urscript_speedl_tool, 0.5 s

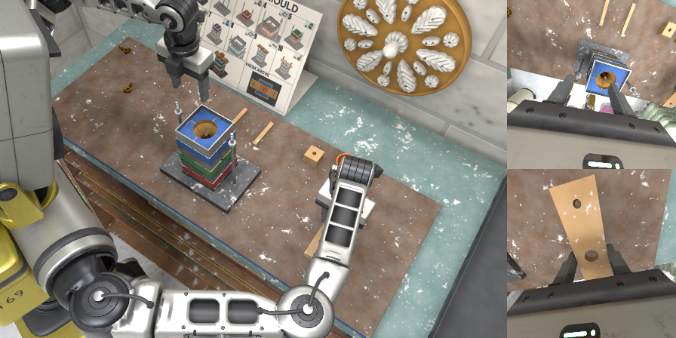R 193 933 456, 1 100 -1, 82 -1 -57, 53. L -135 759 698, 0 100 1, 85 0 -53, 65. Base. Camera 1893, 0 84 54, 100 0 0

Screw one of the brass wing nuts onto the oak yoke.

speedl(in_tool([-0.006, -0.223, -0.166, 0.00, 0.01, -0.30]), a=5) # right
rq_move(157) # right
speedl(in_tool([0.119, -0.243, 0.088, 0.00, -0.01, -1.19]), a=5) # left
rq_move(170) # left
set_base([0.000, 0.000, 0.000])
